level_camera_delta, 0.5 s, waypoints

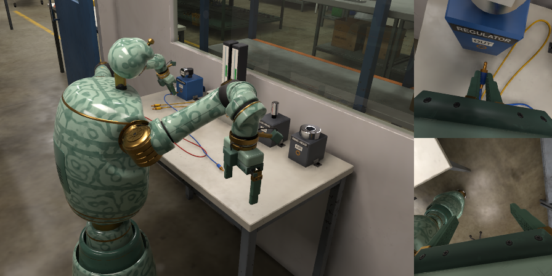R 95 581 799, 0 100 0, 46 0 -89, 110. L -171 815 1978, 34 91 25, 61 -1 -79, 12. Base. Camera 875, 1 49 87, 100 -2 0

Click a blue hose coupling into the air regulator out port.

R500500500 L505503502501500499488 B500500500
